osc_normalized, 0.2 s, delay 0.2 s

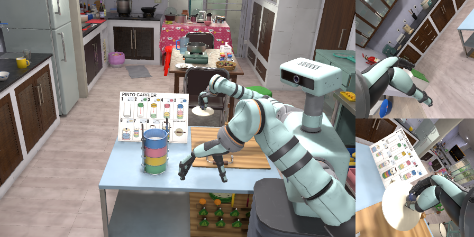R 434 -537 291, 3 -8 -100, 57 -82 8, 17, tips 13 23 104, 20 52 105, 5 53 105. L 372 419 520, 0 0 -100, -100 0 0, 81, tips 13 10 103, 18 -89 104, 3 -90 105. Base. Camera 351 1077 988, 12 -89 -43, -99 -15 3

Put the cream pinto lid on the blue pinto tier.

[0.194, 0.186, 0.119, -0.002, 0.000, 0.123, 0.95, 0.000, 0.000, 0.000, 0.000, 0.000, 0.000, 0.000, 0.000, 0.000, 0.000, 0.002, 0.001, 0.000, 0.000, 0.000, -1.00, 0.000, 0.000, 0.000, 0.000, 0.000, 0.000, 0.000, 0.000, 0.000, 0.000, 0.000, 0.000]
